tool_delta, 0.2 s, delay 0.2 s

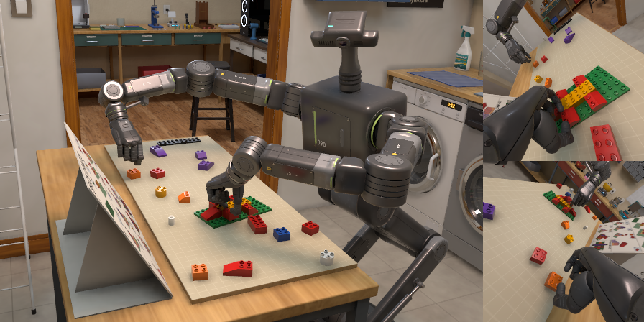R -308 587 1489, 0 100 0, 60 0 -80, 14, tips 18 27 107, 17 68 108, 6 44 74, -10 40 66, -21 39 59. L -11 604 1220, -1 100 1, 58 2 -82, 11, tips 18 -28 107, 18 -64 109, 6 -45 63, -10 -42 56, -22 -42 52. Base. Camera 642, 1 35 94, 100 -4 0

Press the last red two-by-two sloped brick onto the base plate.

R500500500500500500501t500500500i500500500m500500500r500500500l500500500 L501500505500500500489t500494497i501507497m500500500r500500500l500500501
